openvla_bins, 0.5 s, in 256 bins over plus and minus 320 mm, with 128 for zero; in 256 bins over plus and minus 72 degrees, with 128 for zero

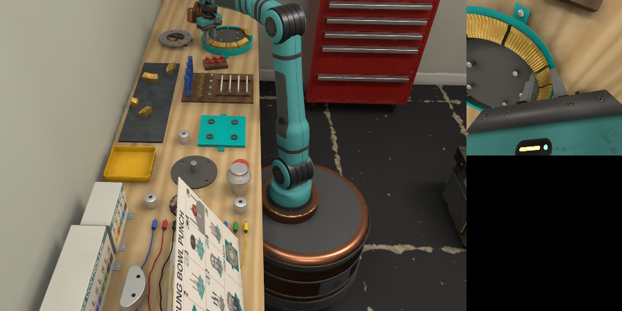R -108 -533 2104, -1 74 67, -78 41 -46, 26. Camera 1061, 1 -74 -67

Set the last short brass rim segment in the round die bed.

128 127 127 128 129 129 91
